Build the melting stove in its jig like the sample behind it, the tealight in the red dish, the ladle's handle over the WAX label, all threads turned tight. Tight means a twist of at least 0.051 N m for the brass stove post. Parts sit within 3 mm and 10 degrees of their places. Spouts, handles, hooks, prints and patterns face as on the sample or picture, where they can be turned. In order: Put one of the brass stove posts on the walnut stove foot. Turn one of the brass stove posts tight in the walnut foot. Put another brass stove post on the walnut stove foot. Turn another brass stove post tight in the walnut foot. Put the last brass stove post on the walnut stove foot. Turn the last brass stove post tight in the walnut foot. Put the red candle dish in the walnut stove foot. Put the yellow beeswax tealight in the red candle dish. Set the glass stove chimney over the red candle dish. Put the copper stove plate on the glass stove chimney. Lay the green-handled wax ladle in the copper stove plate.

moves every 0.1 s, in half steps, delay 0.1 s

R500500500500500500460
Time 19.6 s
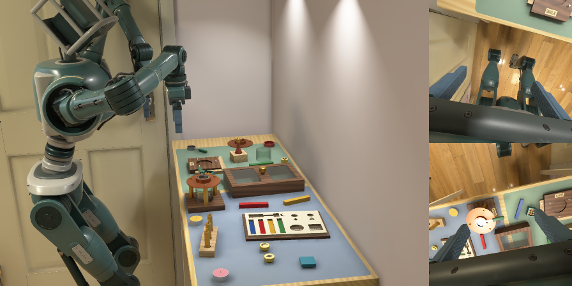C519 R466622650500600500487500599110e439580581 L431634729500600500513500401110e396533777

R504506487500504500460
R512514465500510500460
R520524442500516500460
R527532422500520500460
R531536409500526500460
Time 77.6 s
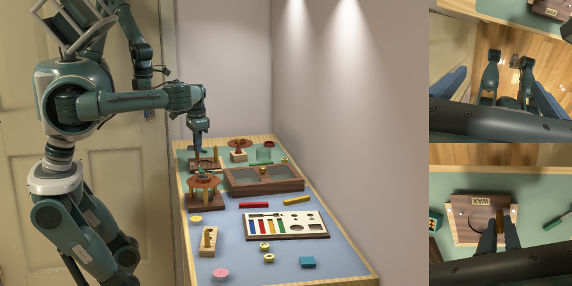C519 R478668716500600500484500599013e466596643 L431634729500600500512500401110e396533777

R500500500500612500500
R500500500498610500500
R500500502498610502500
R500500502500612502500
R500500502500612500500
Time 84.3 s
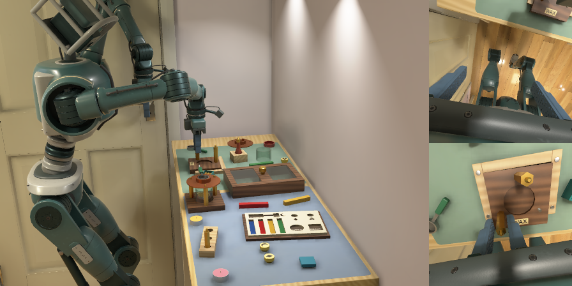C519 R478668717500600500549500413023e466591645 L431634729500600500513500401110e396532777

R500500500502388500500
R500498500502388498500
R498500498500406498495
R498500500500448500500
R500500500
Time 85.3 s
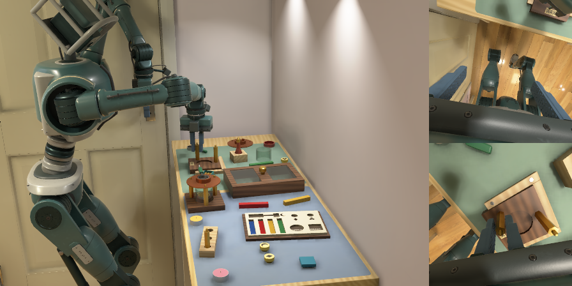C519 R477668717500600500598500480014e466594644 L431634729500600500513500401110e396532777

R500500500500500500496
hold
R500500500500512500500
R500500500500538500500e499490504
R500500500500500500500
hold
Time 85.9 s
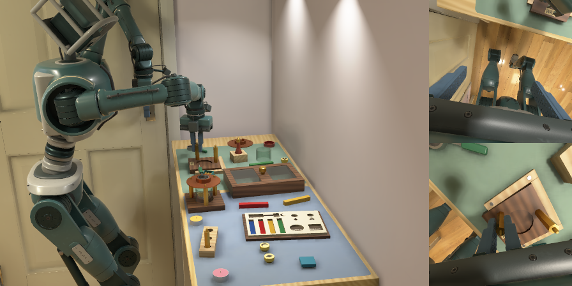C519 R477668717501600500595499468013e466593645 L431634729500600500513500401110e396532777

hold
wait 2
R500500500500502500500
R500500500500516500500
R500500500500532500500
R502500500500532500500
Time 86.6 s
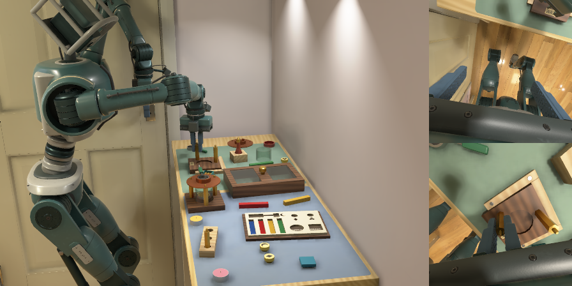C519 R477668717501600500594499467014e466593645 L431634729500600500513500401110e396532777

R502500500500526500500
R502500498500516502500
hold
hold
R502500500500502500510
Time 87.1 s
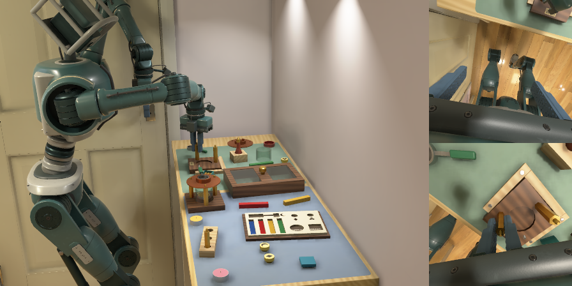C519 R477668717501600500590499456014e466593644 L431634729500600500513500401110e396532777

hold
R500500500
hold
R498486500
R500460500
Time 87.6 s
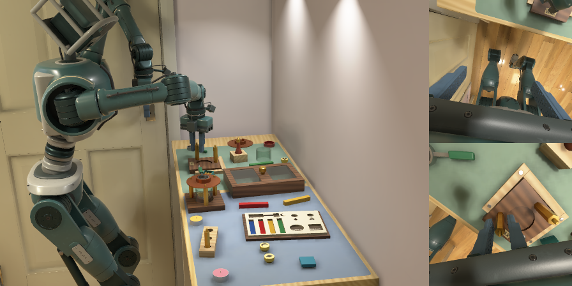C519 R478667717501600500590499455024e466592644 L431634729500600500513500401110e396532777

R502438486500494500500
R503426459500482500500
R505440426500472500505
R506468397500468500500
R505492381500466500500
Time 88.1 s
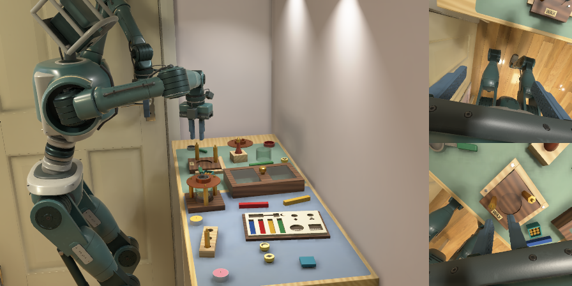C519 R478652705501600500595499469029e465584628 L431634729500600500513500401110e396533777

R506498375500464500500
R506500375498464502500
R506502373498466502500
R506502375500466500500
R508500375500464500500
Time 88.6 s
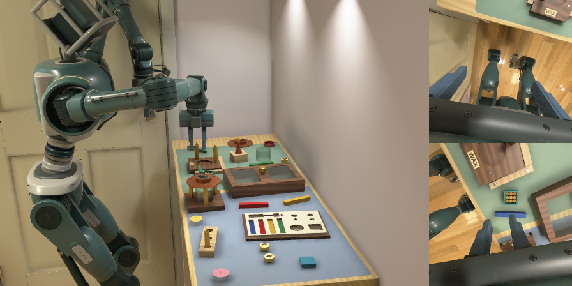C519 R480652671500600500600500502029e455587597 L431634729500600500513500401110e396533777

R506500375498464500500e435510410
R507500377498466500500e431512417
R509500377500466500500e426514424
R508500375500464500500
R508500375498464498500
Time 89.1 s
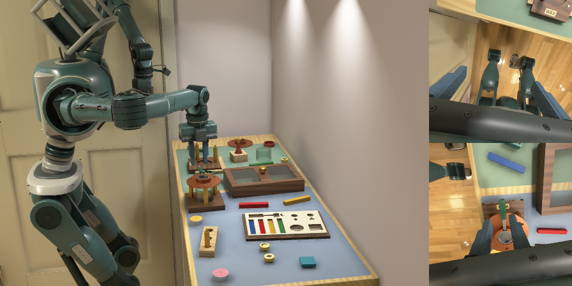C519 R482652637500600501594500534029e435592574 L431634729500600500513500401110e396532777

R508500375498464498500
R509500377498464500500
R509500377498464500500
R508500375498464500500
R508500375498464500500
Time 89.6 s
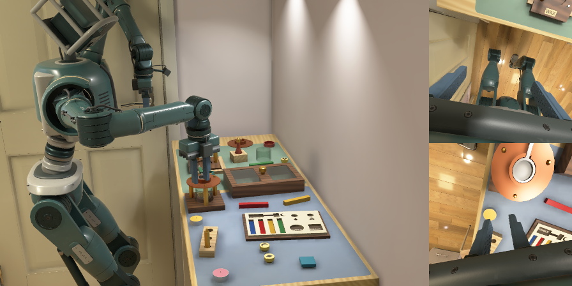C519 R484652603500600500578500563029e417598564 L431634729500600500513500401110e396532777

R508500375498464500500
R509500379498466500500
R506502385498468500500
R506502397500470498500
R507508415500474498500
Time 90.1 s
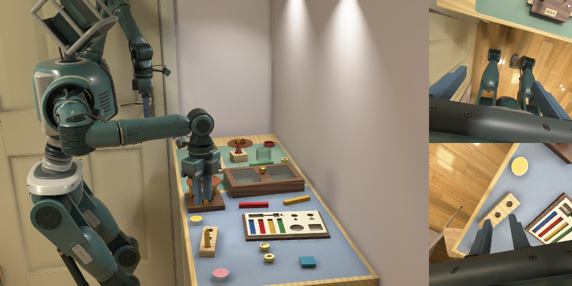C519 R486652570499600500555500584029e411600561 L431634729500600500513500401110e396532777

R505520434498480500500
R503528459498484500500
R503530481498488500500
R501524494498492500500
hold
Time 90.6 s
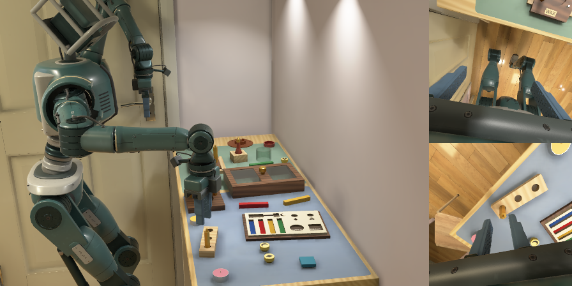C519 R487658557499600500541501591029e412601562 L431634729500600500513500401110e396532777

hold
hold
R507516503
R511534504
R509546505502500498500e511496504 Le500500500
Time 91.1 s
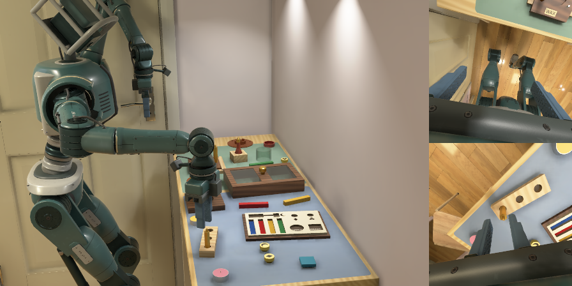C519 R488661558500600499540501592029e413601562 L431634729500600500513500401110e396532777

R502546502
R500536500
R500528500
R500514500
hold
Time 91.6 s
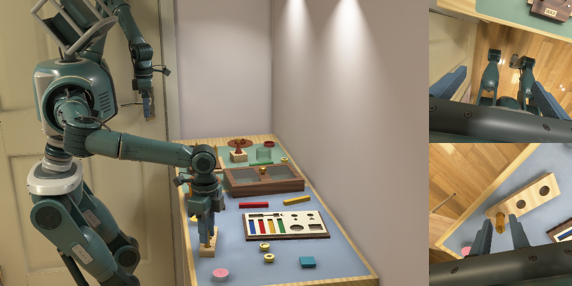C519 R489671558501600500540500591029e414601563 L431634729500600500513500401110e396532777

hold
R500500500500500500495
hold
hold
R500498500500500500495
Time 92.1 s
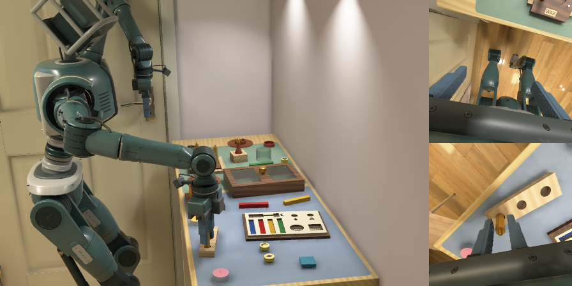C519 R489671558501600500540500591024e414601562 L431634729500600500513500401110e396532777

hold
R500500500500500500495
hold
R500500500500500500496
hold
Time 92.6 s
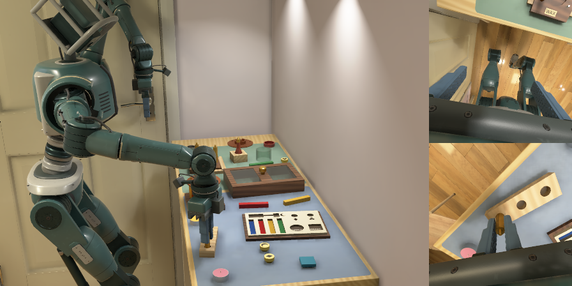C519 R489671558501600500540500591013e414601562 L431634729500600500513500401110e396532777

hold
hold
R500500500500500500496
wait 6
R500476500
R502448500
R502420502
R501404506500498500500
